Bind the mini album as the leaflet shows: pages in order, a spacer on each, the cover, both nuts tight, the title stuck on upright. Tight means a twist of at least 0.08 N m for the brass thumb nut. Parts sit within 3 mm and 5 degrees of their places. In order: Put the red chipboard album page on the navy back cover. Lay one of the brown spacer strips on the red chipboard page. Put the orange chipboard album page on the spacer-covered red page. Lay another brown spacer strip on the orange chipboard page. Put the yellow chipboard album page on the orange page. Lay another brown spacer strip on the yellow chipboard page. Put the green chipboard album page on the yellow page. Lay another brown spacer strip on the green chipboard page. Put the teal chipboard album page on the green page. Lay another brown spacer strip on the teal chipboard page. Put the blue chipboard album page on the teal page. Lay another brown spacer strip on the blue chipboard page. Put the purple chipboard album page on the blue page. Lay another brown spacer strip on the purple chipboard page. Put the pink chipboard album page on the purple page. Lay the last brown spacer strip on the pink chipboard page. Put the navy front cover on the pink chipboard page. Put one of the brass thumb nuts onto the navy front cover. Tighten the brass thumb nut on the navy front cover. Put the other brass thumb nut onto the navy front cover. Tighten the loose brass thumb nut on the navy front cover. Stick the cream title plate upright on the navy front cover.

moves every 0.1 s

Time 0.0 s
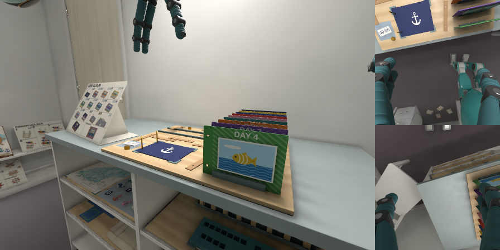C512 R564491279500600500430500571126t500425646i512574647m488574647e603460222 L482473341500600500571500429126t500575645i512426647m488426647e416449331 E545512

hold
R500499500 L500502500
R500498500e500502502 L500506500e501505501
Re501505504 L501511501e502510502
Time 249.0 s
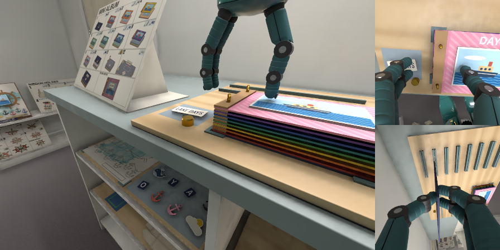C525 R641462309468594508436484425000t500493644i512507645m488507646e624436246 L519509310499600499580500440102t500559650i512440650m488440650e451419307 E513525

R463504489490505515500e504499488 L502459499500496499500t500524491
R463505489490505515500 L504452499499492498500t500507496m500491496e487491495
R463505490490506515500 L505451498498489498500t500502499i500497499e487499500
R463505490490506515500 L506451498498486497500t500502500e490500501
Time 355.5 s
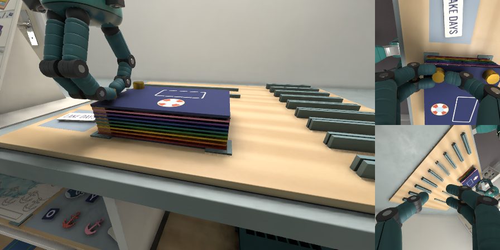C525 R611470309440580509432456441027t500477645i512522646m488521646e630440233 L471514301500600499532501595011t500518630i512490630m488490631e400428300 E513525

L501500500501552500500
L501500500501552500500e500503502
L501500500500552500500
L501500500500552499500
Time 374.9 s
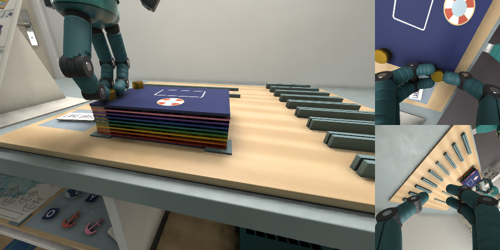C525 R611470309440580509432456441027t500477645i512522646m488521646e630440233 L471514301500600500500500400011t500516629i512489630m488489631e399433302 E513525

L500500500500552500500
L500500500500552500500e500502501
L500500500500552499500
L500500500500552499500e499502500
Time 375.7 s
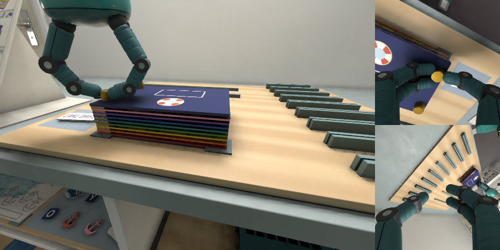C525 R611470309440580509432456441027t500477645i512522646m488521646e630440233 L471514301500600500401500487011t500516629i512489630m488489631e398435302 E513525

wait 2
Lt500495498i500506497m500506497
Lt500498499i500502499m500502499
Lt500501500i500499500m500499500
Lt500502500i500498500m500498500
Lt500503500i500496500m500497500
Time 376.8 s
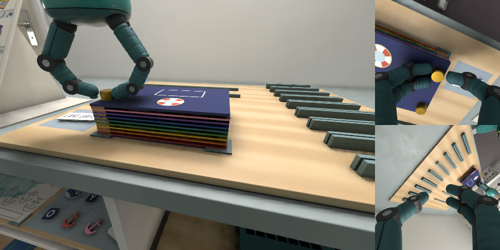C525 R611470309440580509432456441027t500477645i512522646m488521646e630440233 L471514301500600500401500489021t500521629i512483631m488483631e398435302 E513525

Li500498500
L500500500500498500500
L500500500500481500500
L500500500499461500500
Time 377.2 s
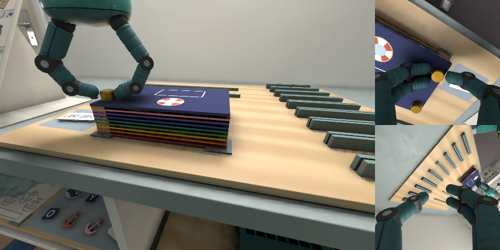C525 R611470309440580509432456441027t500477645i512522646m488521646e630440233 L471514301500600500405500470022t500520629i512482631m488482631e398435302 E513525

L500500500499450500500e500497499
L500501500500448500500
L500501500500448501500
L500501500499448501500e502497500
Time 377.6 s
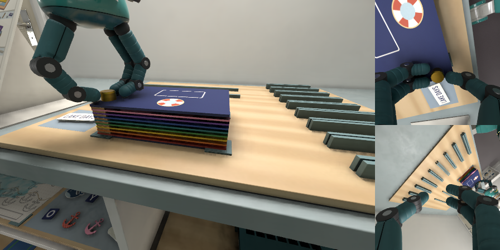C525 R611470309440580509432456441027t500477645i512522646m488521646e630440233 L471515301500600499453499412022t500520629i512482631m488482631e398435302 E513525

L500500500500448500500
L500499500500448500500
L500500500500448500500e501496499
L500500500500448500500
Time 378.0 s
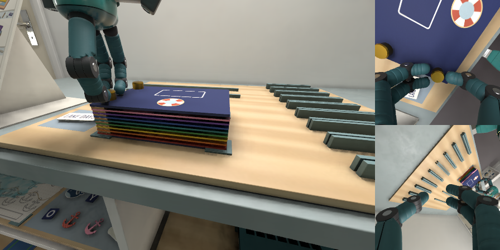C525 R611470309440580509432456441027t500477645i512522646m488521646e630440233 L471515301500600500529500404022t500520629i512482631m488482631e399433302 E513525

L501500500500449500500
L500500500499448501500e502497500
L500500500499448501500
L500500500500448500500e502495498
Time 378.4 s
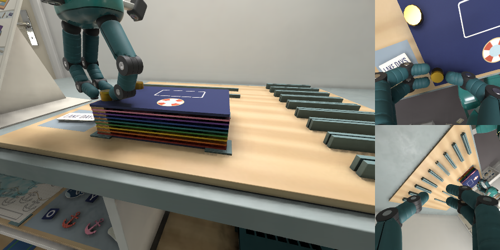C525 R611470309440580509432456441027t500477645i512522646m488521646e630440233 L471515301500600499587500452022t500520629i512482631m488482631e399432302 E513525

L500500500500448500500
L500500500499448500500
L500500500499448500500e502496499
L500500500500448501500
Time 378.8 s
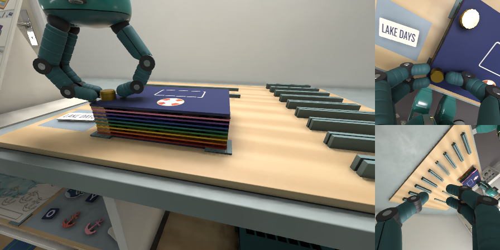C525 R611470309440580509432456441027t500477645i512522646m488521646e630440233 L471515301501600499596500527022t500520629i512482631m488482631e400431301 E513525

L500500500500448501500
L500500500500448500500e502495498
L500500500500448500500
L500500500499448500500
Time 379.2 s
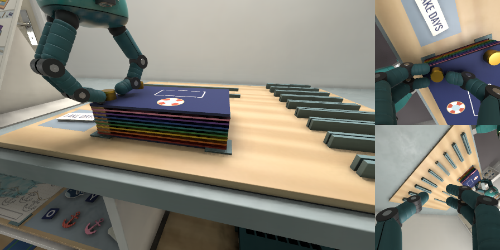C525 R611470309440580509432456441027t500477645i512522646m488521646e630440233 L471515301500600500550500587022t500520629i512482631m488482631e400429301 E513525

L500500500499448501500e502497500
L500500500499448501500
L501500500500448500500e502495499
L500500500500448500500
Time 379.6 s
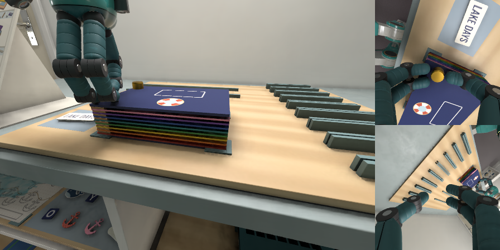C525 R611470309440580509432456441027t500477645i512522646m488521646e630440233 L471515301500600500475500597022t500520629i512482631m488482631e401427300 E513525

L500500500499448500500e502495498
L500500500499448500500
L500500500500448501500
L500500499499451501500e503495499
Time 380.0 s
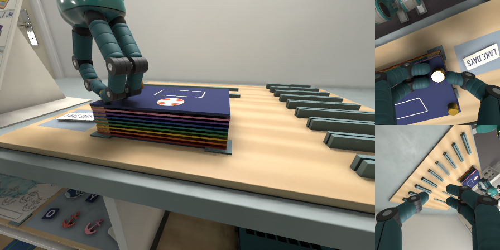C525 R611470309440580509432456441027t500477645i512522646m488521646e630440233 L471515301500600500414500551022t500520629i512482631m488482631e402426300 E513525

L500500500499468500500
L500500500500488500500
L500500500
hold
Lt500496500i500503500m500504500
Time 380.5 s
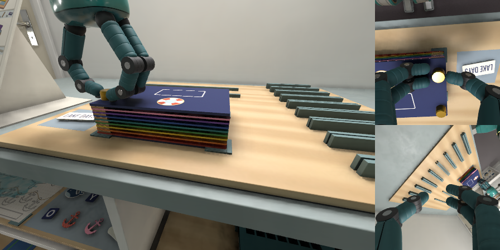C525 R611469309440580509432456441027t500477645i512522646m488521646e630440233 L471515301500600499406500534022t500520629i512482631m488482631e402424300 E513525

Lt500494500i500505500m500505500
Lt500499500i500505500m500505500
L500500500i500505500m500505500
Li500505500m500505500
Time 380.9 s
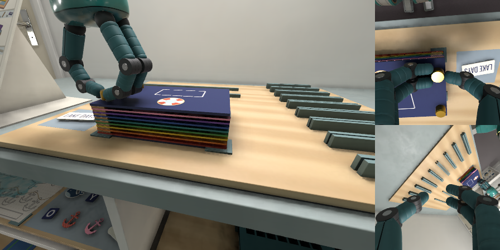C525 R611469309440580509432456441027t500477645i512522646m488521646e630440233 L471515301500600499406500534015t500518630i512487631m488487631e402425300 E513525

Li500505500m500505500
Li500501500m500501500
Lt500496498i500502498m500502498
Lt500493497i500504497m500504497
Lt500491495i500506496m500506496
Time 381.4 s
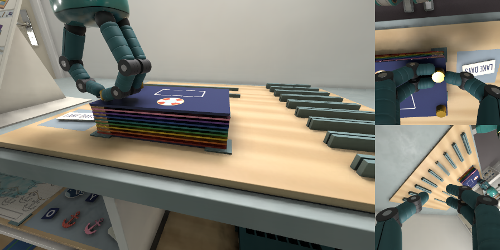C525 R611469309440580509432456441027t500477645i512522646m488521646e630440233 L471515301500600499406500534012t500518629i512488631m488489631e402424300 E513525

L500500500500502500500t500492496
L500500500500519500500t500492496i500507496m500507496
L500500500500539500500
L500500500501550499500e498502500
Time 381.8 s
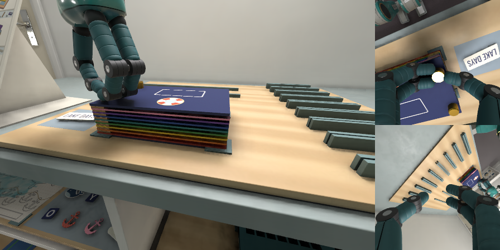C525 R611469309440580509432456441027t500477645i512522646m488521646e630440233 L471515301500600499426501567011t500517629i512489631m488489631e402426300 E513525

L500500500501552499500
L500500500501552500500
L500500500500552500500
L500500501500552500500e499502501
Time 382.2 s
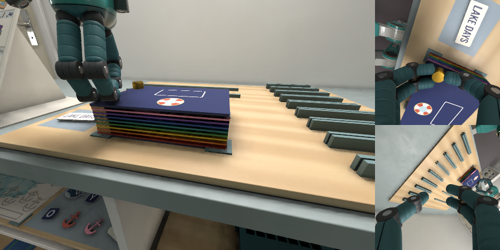C525 R611470309440580509432456441027t500477645i512522646m488521646e630440233 L471515300500600499494501600011t500517629i512489631m488489631e401428300 E513525

L500500501501552499500
L500500501501552499500
L500500500501552500500e499502501
L501500500501552500500
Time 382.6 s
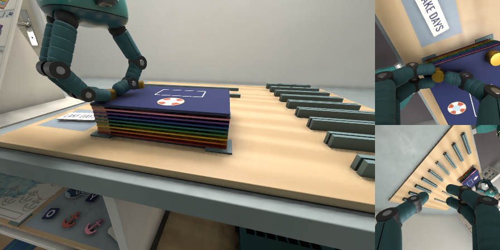C525 R611469309440580509432456441027t500477645i512522646m488521646e630440233 L471515301500600499566501575011t500517629i512488631m488489631e400429301 E513525

L501500500501552499500
L501500500500551499500e498504501
L500500500500552500500
L501500500501552500500e499501501
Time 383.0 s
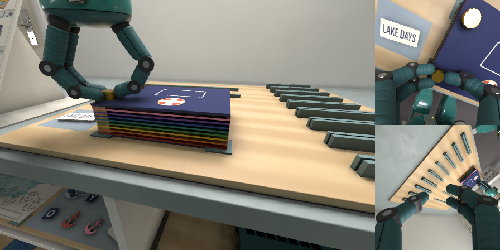C525 R611469309440580509432456441027t500477645i512522646m488521646e630440233 L471515301500600499600501508011t500517629i512488631m488489631e400431301 E513525

L501500500501552499500
L501500500500552499500e498502500
L500500500500552499500
L500500499500552499500
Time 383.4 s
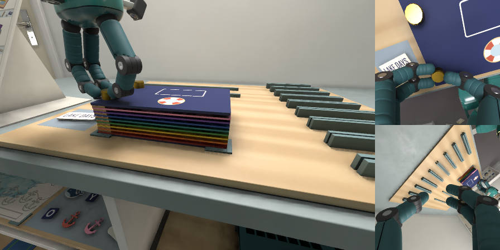C525 R611469309440580509432456441027t500477645i512522646m488521646e630440233 L471515301500600500576500436011t500517629i512488631m488489631e399432301 E513525

L500500499500552500500e499502501
L500500499500552500500
L500500499500552500500e500501501
L500500499500552499500
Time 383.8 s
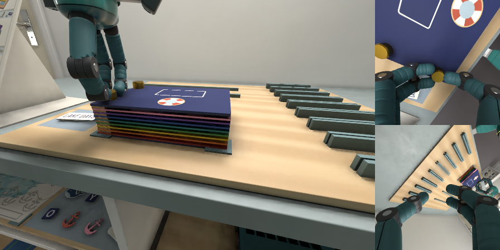C525 R611470309440580509432456441027t500477645i512522646m488521646e630440233 L471515301500600500509500400011t500517629i512488631m488489631e399433302 E513525

L500500499500552499500
L500499499500552500500e499503501
L500500500500552500500
L499500500500552500500e499502500
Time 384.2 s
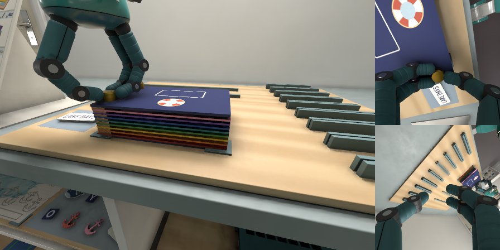C525 R611470309440580509432456441027t500477645i512522646m488521646e630440233 L471515301500600499437500423011t500517629i512488631m488489631e399435302 E513525

L499500500500552499500
L499500499500552500500e499501500
L499499500500549500500
L499499500500533500500
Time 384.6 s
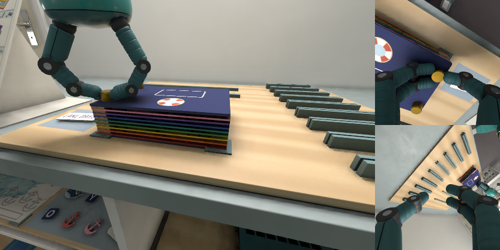C525 R611470309440580509432456441027t500477645i512522646m488521646e630440233 L471515301500600499401500484011t500517629i512488631m488489631e398436302 E513525

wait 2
Lt500493497i500509495m500508495
L500500500500500500500t500494498i500507496m500507496
Lt500498499i500503499m500503499
Lt500501500i500499500m500499500
Lt500502499i500498500m500498500
Lt500503499i500496500m500496500
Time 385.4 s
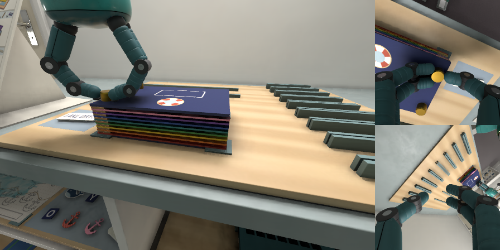C525 R611470309440580509432456441027t500477645i512522646m488521646e630440233 L471515301500600499401500489014t500518629i512487631m488488631e398436302 E513525

Lt500504500i500495500m500495500
Lt500503500i500495500m500495500
Lt500499501m500496500
Lt500498500
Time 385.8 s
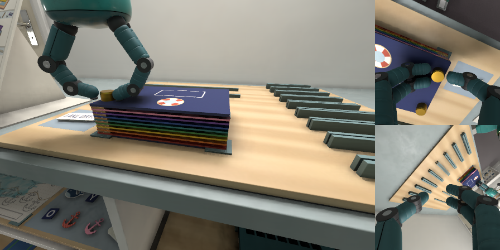C525 R611470309440580509432456441027t500477645i512522646m488521646e630440233 L471515301500600499401500489022t500521629i512482631m488483631e398436302 E513525

hold
L500500500500498500500
L500500500500481500500
L500499500500460500500e501494498
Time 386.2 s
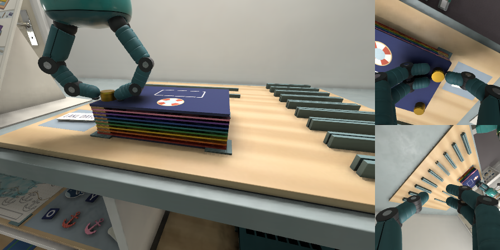C525 R611470309440580509432456441027t500477645i512522646m488521646e630440233 L471515301500600499403500478021t500520629i512481631m488481631e398436302 E513525

L500499500500450501500
L500500500499449501500
L500500500499448500500e500498499
L499500500500448500500
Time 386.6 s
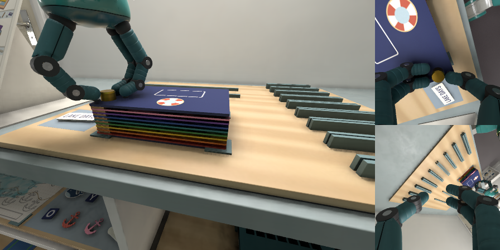C525 R611470309440580509432456441027t500477645i512522646m488521646e630440233 L471515301500600499445499417021t500520629i512481631m488481631e398434302 E513525

L500500500500448500500
L500500500500448500500e502496499
L500500500500448501500
L500500499499448501500
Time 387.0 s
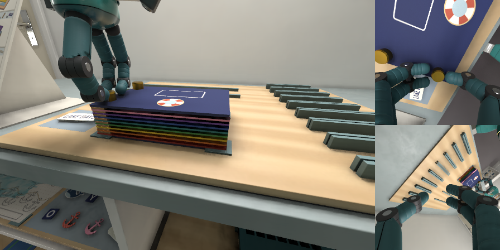C525 R611470309440580509432456441027t500477645i512522646m488521646e630440233 L471515301500600500519500402021t500520629i512481631m488481631e399433302 E513525

L500500500499448500500e502498499
L500500500500448500500
L500500500500448500500e501495498
L500500500500449500500
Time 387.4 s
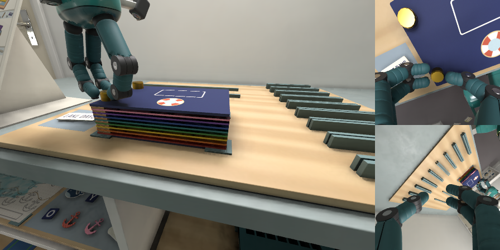C525 R611470309440580509432456441027t500477645i512522646m488521646e630440233 L471515301500600499582499443021t500520629i512481631m488481631e399432301 E513525

L500500500499448501500
L500500500499448501500e502496500
L501500500500448500500
L501500500500448500500
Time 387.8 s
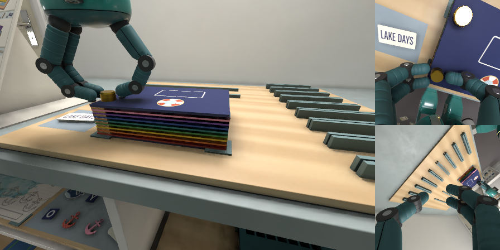C525 R611470309440580509432456441027t500477645i512522646m488521646e630440233 L471515301500600499598500517021t500520629i512481631m488481631e400431301 E513525

L500500500500448501500e502495499
L500500500499448501500
L500499500500448500500
L500500500500448500500e501495498
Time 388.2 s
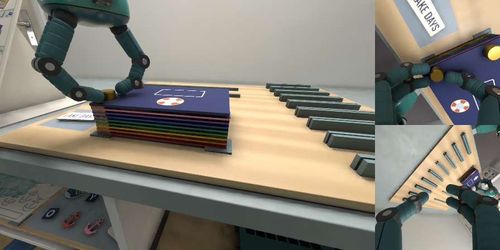C525 R611469309440580509432456441027t500477645i512522646m488521646e630440233 L471514301500600500558500581021t500520629i512481631m488481631e400429301 E513525

L500500500499448500500
L500500500499448501500
L500500500499448501500e503496500
L500500500500449500500
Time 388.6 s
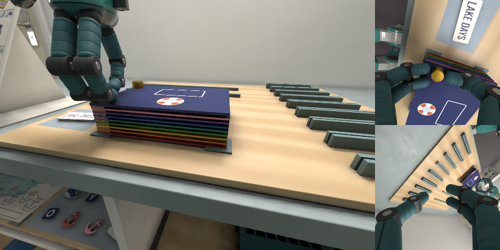C525 R611469309440580509432456441027t500477645i512522646m488521646e630440233 L471515301500600499484501599021t500520629i512481631m488481631e401427300 E513525

L500500500500448500500e502494498
L500500500499448501500
L500500500499448501500
L500500500500451500500e502495498
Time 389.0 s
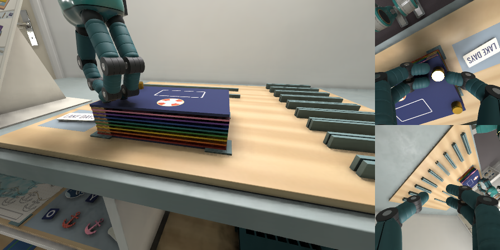C525 R611470309440580509432456441027t500477645i512522646m488521646e630440233 L471515301500600499419500559021t500520629i512481631m488481631e402426300 E513525

L500500500500468500500
L500500500500487500500
hold
hold
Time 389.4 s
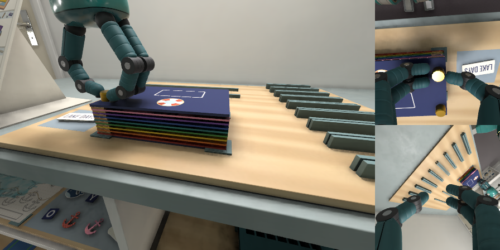C525 R611470309440580509432456441027t500477645i512522646m488521646e630440233 L471515301500600500406500533021t500520629i512481631m488481631e402424299 E513525

Lt500496500i500504499m500504499
Lt500495500i500506499m500506499
Lt500498501
Lt500501500i500505500m500505500
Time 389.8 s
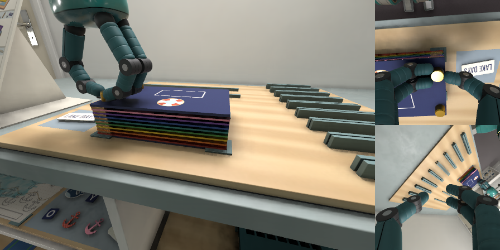C525 R611470309440580509432456441027t500477645i512522646m488521646e630440233 L471515301500600500406500534014t500517630i512486630m488487630e402425299 E513525

Li500505500m500505500
Li500499500m500505500
Lt500499500i500501500m500500499
L500500500t500496499i500502499m500500499
L500500500500503500500
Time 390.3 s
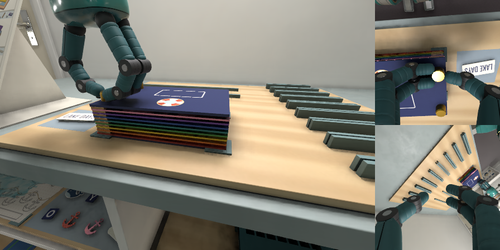C525 R611470309440580509432456441027t500477645i512522646m488521646e630440233 L471515301500600500406500534013t500518630i512488631m488489630e402424299 E513525

L500500500500520500500m500502499
L500500500500540500500t500496498i500503499
L500500500500551500500e498503501
L500500500500553499500
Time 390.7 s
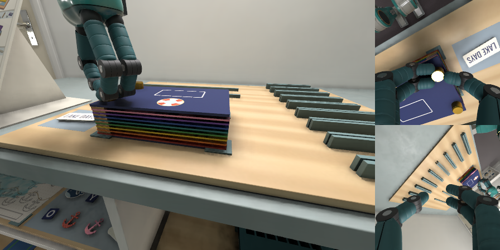C525 R611470309440580509432456441027t500477645i512522646m488521646e630440233 L471515301500600499433501575012t500517629i512488631m488489630e402426300 E513525

L500500500501554499500m500503499
L500501500501554499500i500504498e499503501
L500501500501553500500
L500500500501553500500
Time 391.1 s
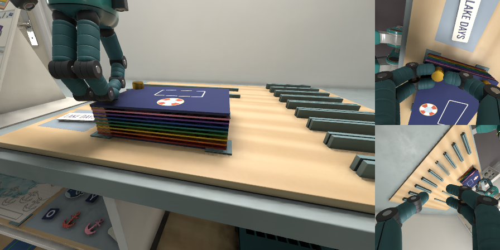C525 R611470309440580509432456441027t500477645i512522646m488521646e630440233 L471515301500600500507500600011t500517629i512488631m488489630e401428300 E513525

L500500501500553500500e499503501
L500501501500553500500
L500501501501554499500
L500501501501554499500e498502500
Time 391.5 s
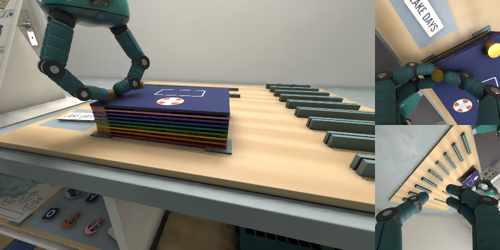C525 R611470309440580509432456441027t500477645i512522646m488521646e630440233 L471515301500600499576500565011t500517629i512488631m488489630e400430301 E513525

L501501501500554500500
L501501501500553500500
L500501501500553499500
L500500501501553499500e498503500
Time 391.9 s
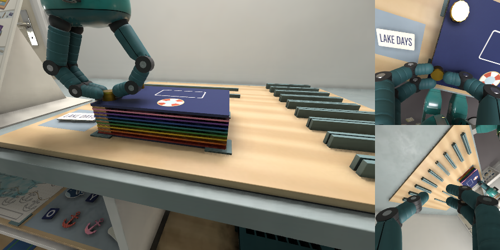C525 R611470309440580509432456441027t500477645i512522646m488521646e630440233 L471515301500600499600500491010t500516629i512486631m488492629e399431301 E513525

L500500501501554499500i500507496m500499500
L501500501501554499500e500501500
L501501501500554500500t500497499i500508496m500499501
L502501501500554500500
